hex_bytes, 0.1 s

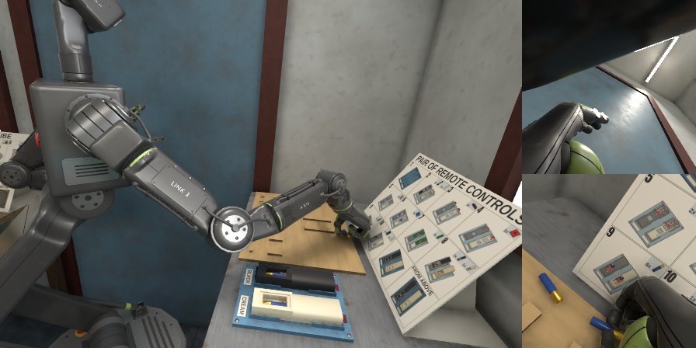R 296 430 703, -2 98 18, 99 1 11, 0, tips 18 34 106, 19 55 107, 7 43 71, -10 40 62, -21 39 56. L -366 172 928, 82 -49 29, 50 86 6, 96, tips 15 12 123, 21 -106 124, 4 -106 125, -13 -107 122, -28 -104 102. Base. Camera 435, 3 33 94, 100 -8 0

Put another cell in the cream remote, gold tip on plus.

800800800800800800FFF8008008008008008008008008008018067F37F680D7F4800800800800800800000800800800800800800800800800800800800800800800800800800
